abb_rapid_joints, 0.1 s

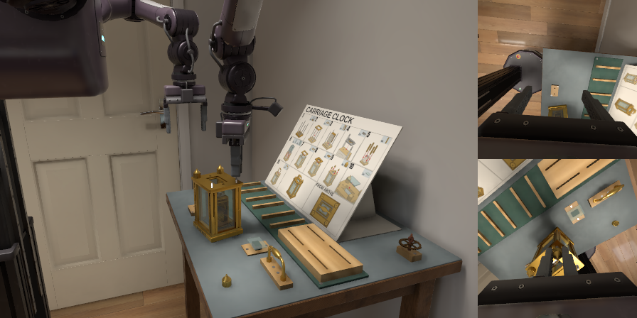R joints 106 13 -123 107 -57 7 -151, 399 -30 166, -1 0 -100, -45 -89 0, 16. L joints 113 62 -122 136 -74 0 71, 331 230 222, 0 0 -100, 100 1 0, 91. Torso joints 881. Base. Camera 168 -739 411, 30 91 -28, 95 -32 0
T_ROB_R: MoveAbsJ [105.8,12.5,-123.3,107.2,-57.1,6.7,-151.4], vmax, fine, tool0;
T_ROB_R: g_MoveTo 16.1;
T_ROB_L: MoveAbsJ [113.4,62.1,-122.1,135.7,-74.4,-0.5,71.1], vmax, fine, tool0;
T_ROB_L: g_MoveTo 91.5;
Set_torso [880.5];
Set_base [0.0,0.0,0.0];

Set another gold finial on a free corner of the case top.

T_ROB_R: MoveAbsJ [105.0,12.1,-123.8,106.5,-56.6,6.0,-151.6], vmax, fine, tool0;
T_ROB_R: g_MoveTo 0.0;
T_ROB_L: MoveAbsJ [113.4,62.1,-122.2,135.7,-74.5,-0.5,71.1], vmax, fine, tool0;
Set_base [-0.1,-0.1,0.0];
